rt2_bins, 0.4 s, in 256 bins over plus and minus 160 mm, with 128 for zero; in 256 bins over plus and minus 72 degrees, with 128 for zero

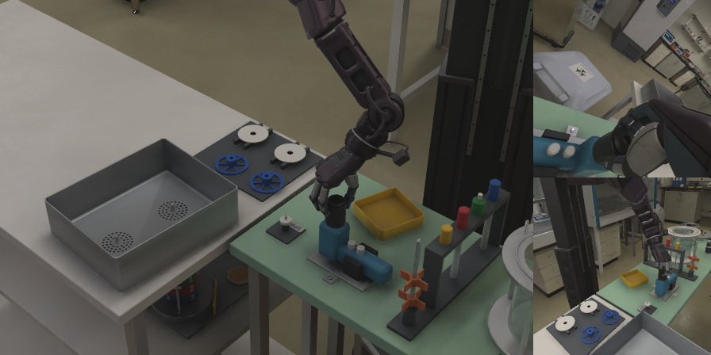R 455 -230 125, -1 0 -100, 65 -76 -1, 28, tips 13 18 104, 20 59 105, 3 58 105, -9 36 47, -18 35 43. Base. Camera 1679 63 1164, -75 -26 -61, -32 95 -1

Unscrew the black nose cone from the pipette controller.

0 128 128 129 127 128 211 217 128 128 128 128 128 128 128 127 128 128 128 128 128 128 128 128 128 128
